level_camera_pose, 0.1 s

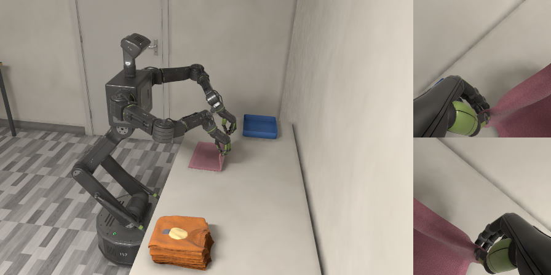R 119 939 1604, -1 100 0, 99 1 -17, 0, tips 16 42 122, 21 58 126, 4 56 124, -13 52 122, -28 54 109. L 164 941 1834, 0 100 0, -98 0 17, 1, tips 15 -40 123, 21 -57 126, 4 -56 125, -12 -51 121, -28 -52 109. Base. Camera 1827, 2 47 88, 100 -4 0
R530735651499600500599501483000t500500500i500500500m500500500r500500500l500500500 L541735709500600500402500517001t500500500i500500500m500500500r500500500l500500500 B500500500

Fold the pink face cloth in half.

Rt501512495i499490497m500498499 L541735709500600500402500517000t502486495i499512496m500505498 B498500500
